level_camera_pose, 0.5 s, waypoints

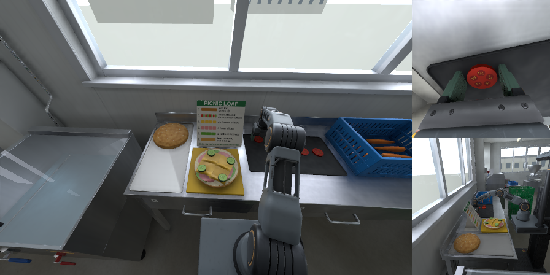R 331 632 608, 1 100 0, 100 -1 -9, 65. Base. Camera 648, 0 72 70, 100 0 0
R583658402501600500600499491065 B500500500

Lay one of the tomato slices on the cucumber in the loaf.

R583655402501600500600499491051
